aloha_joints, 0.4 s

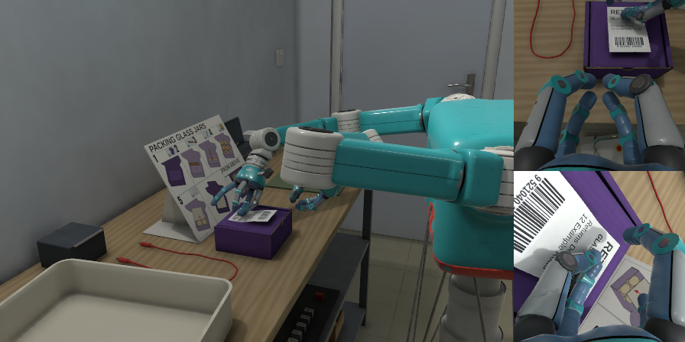R joints 77 30 -65 65 98 -55 46, 601 -7 84, 18 61 -77, 98 -11 15, 73, tips 0 -7 123, 39 0 123, 0 79 119, -5 0 122. L joints 96 41 -83 134 45 -93 -114, 424 68 161, 75 -9 -66, 39 -74 54, 14, tips 0 14 123, 14 0 123, 0 -13 123, -14 0 123. Torso joints 415. Base. Camera 224 1072 584, 27 -91 -32, -96 -28 -3
[1.669, 0.710, -1.452, 2.343, 0.788, -1.620, -1.997, 0.11, 0.000, 0.014, 0.123, 0.014, 0.000, 0.123, 0.000, -0.013, 0.123, -0.014, 0.000, 0.123, 1.347, 0.516, -1.132, 1.132, 1.709, -0.954, 0.801, 0.58, 0.000, -0.007, 0.123, 0.039, 0.000, 0.123, 0.000, 0.079, 0.119, -0.005, 0.000, 0.122, 0.415, 0.000, 0.000, 0.000]

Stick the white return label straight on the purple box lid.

[1.676, 0.732, -1.440, 2.362, 0.809, -1.623, -2.001, 0.11, 0.000, 0.013, 0.123, 0.013, 0.000, 0.123, 0.000, -0.013, 0.123, -0.014, 0.000, 0.123, 1.336, 0.501, -1.141, 1.111, 1.707, -0.952, 0.790, 0.56, 0.000, -0.006, 0.123, 0.039, 0.000, 0.123, 0.000, 0.079, 0.119, -0.017, 0.000, 0.127, 0.414, 0.000, 0.000, 0.000]
